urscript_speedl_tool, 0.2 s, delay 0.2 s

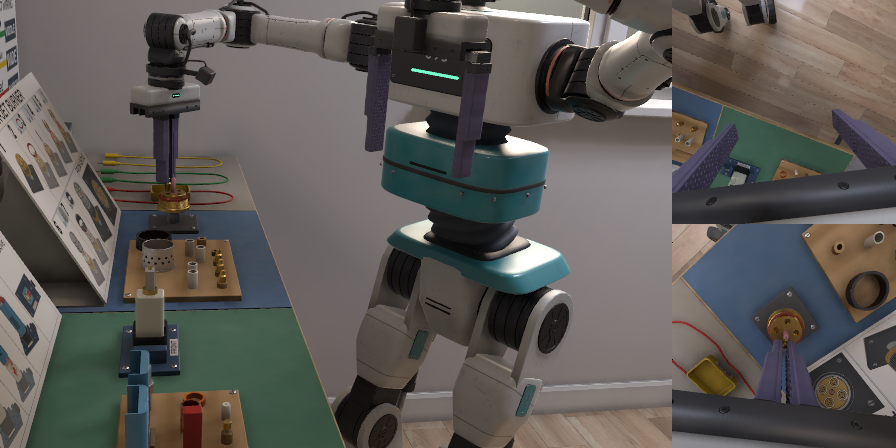R -287 379 1342, 0 100 0, -54 0 -84, 6. L 112 199 882, 0 100 0, 68 0 -73, 128. Base. Camera 1323, 2 32 95, 100 -8 0

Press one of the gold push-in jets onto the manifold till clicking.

speedl(in_tool([0.000, -0.001, 0.042, 0.00, 0.00, 0.00]), a=5) # right
rq_move(255) # right
speedl(in_tool([0.000, 0.000, 0.000, 0.00, 0.00, 0.00]), a=5) # left
rq_move(0) # left
set_base([0.000, 0.000, 0.00])
